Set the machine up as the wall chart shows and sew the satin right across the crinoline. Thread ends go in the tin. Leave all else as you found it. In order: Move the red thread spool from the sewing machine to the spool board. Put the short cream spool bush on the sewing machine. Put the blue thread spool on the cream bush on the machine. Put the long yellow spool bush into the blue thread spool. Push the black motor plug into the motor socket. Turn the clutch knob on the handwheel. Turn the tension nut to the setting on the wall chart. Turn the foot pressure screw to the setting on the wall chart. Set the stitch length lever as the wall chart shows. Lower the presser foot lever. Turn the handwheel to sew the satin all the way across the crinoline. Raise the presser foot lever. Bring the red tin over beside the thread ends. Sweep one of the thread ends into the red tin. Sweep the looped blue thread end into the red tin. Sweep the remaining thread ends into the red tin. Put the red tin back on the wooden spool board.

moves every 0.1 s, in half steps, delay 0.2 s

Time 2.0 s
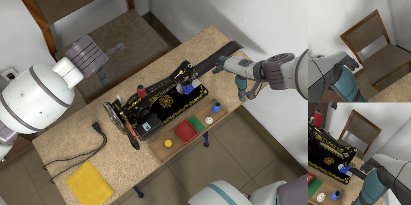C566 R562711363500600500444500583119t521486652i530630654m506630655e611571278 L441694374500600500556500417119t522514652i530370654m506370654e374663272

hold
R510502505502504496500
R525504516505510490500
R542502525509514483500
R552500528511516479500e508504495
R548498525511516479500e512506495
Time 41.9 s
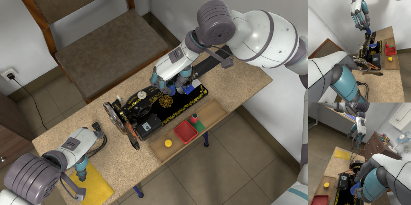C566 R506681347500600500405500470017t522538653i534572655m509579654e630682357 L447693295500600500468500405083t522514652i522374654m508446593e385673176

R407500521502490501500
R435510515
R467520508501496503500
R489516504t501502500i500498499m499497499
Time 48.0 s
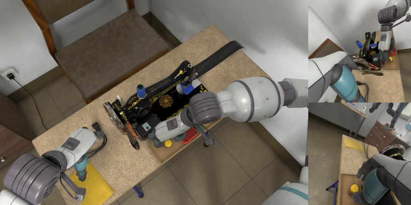C566 R507739318500600500401500485044t521526653i534590655m508591654e641703347 L447693295500600500468500405083t522514652i522374654m508446593e385673176

R499540497t500504500m500499500e505508494
R500532500t500501500i500499500m500498500
R500518500t500502500i500498500m500498500
Rt500499500i500499500m500500501
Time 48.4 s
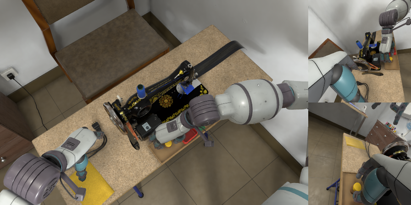C566 R507744318500600500401500485039t521529653i534588655m509590654e642704346 L447693295500600500468500405083t522514652i522374654m508446593e385673176

Rm500499500
R500500500i500501500m500499500
Rt500501500i500498500m500498500 Lt500498501i499502501
Rt500504500i500495500m500495500 Lt500495501i500506500
Lt500492501i500509500
Rt500504500i500495500m500495500 Lt500490501i500510500
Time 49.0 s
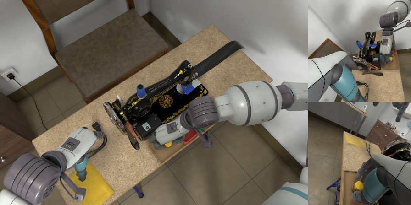C566 R507747318500600500401500485037t521529653i534587655m509587654e642705345 L447693295500600500468500405083t522514652i522375654m508446593e385673176

Rt500504500i500495500m500495500 Lt500488501i500509500
Rt500504500i500495500m500495500 Li500510500
Rt500504500i500495500m500495500 Li500511500
Rt500504500i500494500m500495500 Lt500499498i500511500
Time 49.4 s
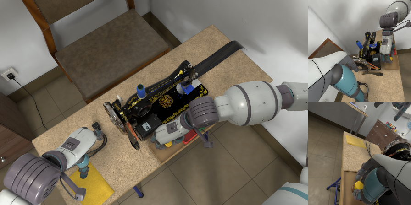C566 R507747318500600500401500485026t522534653i534580655m509581655e642705345 L447693295500600500468500405066t522503654i522387655m508446593e385673176

Rt500499500i500494500m500499500 Lt500496499i500511500
Rt500503499i499499499m500499499 Lt500492499i500511500
Rt500507498i499499499m500498499 Lt500490500i500505500
Rt501511498i499499499m500497499 Lt500489500i500505500
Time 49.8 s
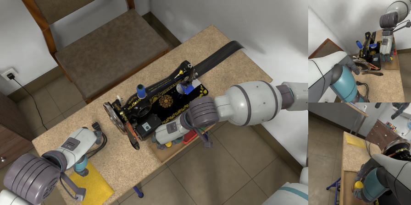C566 R507747318500600500401500485020t521535654i534575655m509577655e642705345 L447693295500600500468500405053t522496653i522401655m508446593e385673176

Rt501507498m500498499 Lt500489500
Ri500496499m500496499 Lt500489500
Lt500499500i500503500m500500499
Rt500506499 Lt500497499i501506499m500500497
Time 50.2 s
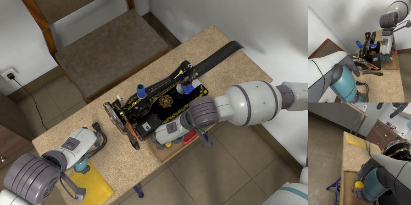C566 R507747318500600500401500485019t522537653i534576655m509577655e642705345 L447693295500600500468500405036t522484653i522408655m508446593e385673176

Rt500507499 Lt500499500i499500500m501500500
Lt500495500i500498500m500500501
R500496500t501508498 L499502502502502501500t500498500i499500500m500500501
R500476500m499496498 L494518513505506507500t500499500i500499500m499500501
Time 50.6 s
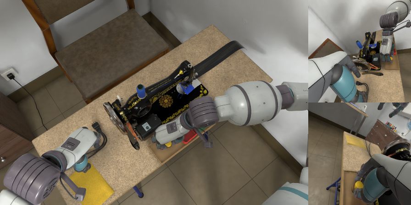C566 R507747318500600500401500485019t522536653i534575655m509577655e642705345 L447693295500600500468500405029t522479653i522412654m509446591e385673176

R500452500500498500500 L487534522511512514500t500499500i500501500
R499426502500494500500i499496499 L482548531513518520500i500499500
R498404504500488500500 L481552535515520523500i500499500
R495394506498486499500t501509498 L480554537517522524500
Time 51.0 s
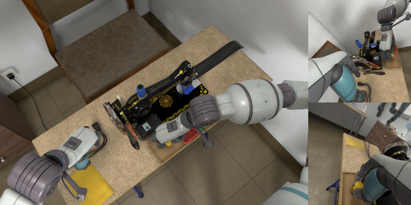C566 R507741318500600500401500485018t522537653i534575655m509576654e642703346 L445697298495600504464502407028t522476653i522410654m508446593e385675176

R492392512498486499500e469460527 L478556536517522524500
R486394520500488500500 L478558536517522524500
R480398528501490498500 L478556536520522523500e504524493
R476400535499490497500 L478556536520522523500e504520495
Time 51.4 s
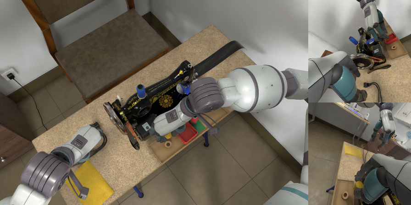C566 R506719319500600500403500476018t522537653i534575655m509576654e637696351 L440708307479596517449504414028t522475653i522409654m508446593e386681177

R474400539498492499500 L478558536517522524500
R473402542500492500500 L478558536517522524500
R469408545500492500500 L477558538520520523500
R458426558500492500500 L479562539518520522500
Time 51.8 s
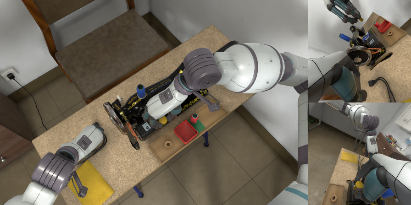C566 R501697326500600500405500469018t522537653i534575655m509576654e626688357 L435720315467588534434504425028t522475653i522409654m508446593e386686177

R450448571501492498500e431474517 L482566542516520521500
R442472581501492498500e433482514 L493568546513514515500
R443492579500492500500e439492510 L504566546506508510500
R458506558 L507554539
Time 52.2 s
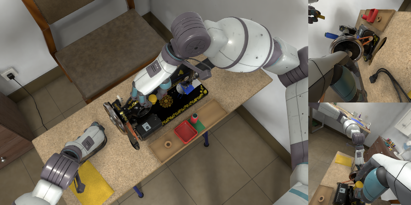C566 R493680339500600500407500463018t522537653i534575655m509576654e611683361 L430733325460577550423501436028t522475653i522409654m508446593e388693178

R477514533 L510538529
R490510515 L509518513
R497506505502500501500 L504504502
R499502502
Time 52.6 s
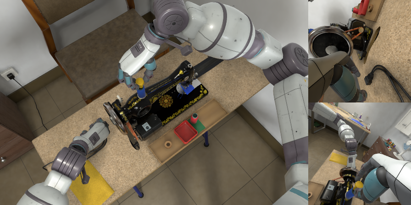C566 R483680352500600499409500459018t522537653i534575655m509576654e602682363 L431745334458574553421499439028t522475653i522409654m508446593e390700186

hold
hold
Rt500509498i499495498
hold
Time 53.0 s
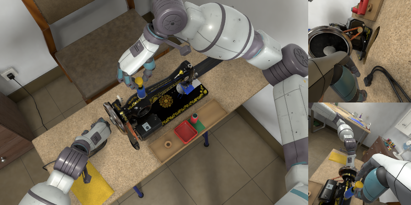C566 R483681353500600500409500459018t522537653i534575655m509576654e601683363 L431746334458574553421500439028t522475653i522409654m508446593e390701186

hold
R502506501499500502500
R502512501497500505500
R502516501
